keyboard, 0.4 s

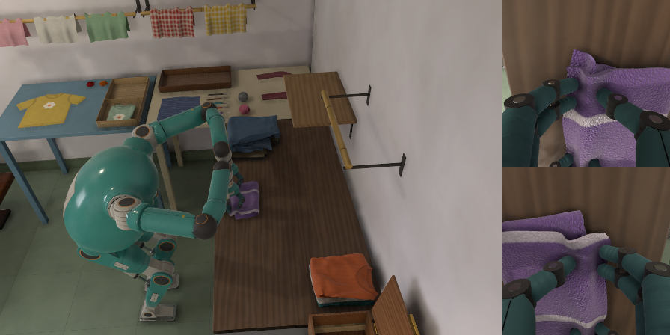R -142 1365 1256, 13 99 0, -99 13 -7, 25, tips 0 -21 145, 12 22 146, -12 20 147. L -148 1364 1382, 14 99 0, 99 -14 6, 20, tips 0 20 146, 12 -17 147, -12 -18 147. Base. Camera 2170, -3 67 74, 100 5 0

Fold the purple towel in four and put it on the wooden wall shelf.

R> d5 r1 w1 i1 l3 x21 thumb 0 4 0 index 0 -2 0 middle 0 -4 0 L> d5 r1 l3 x20 index 0 6 0 middle 0 -1 0
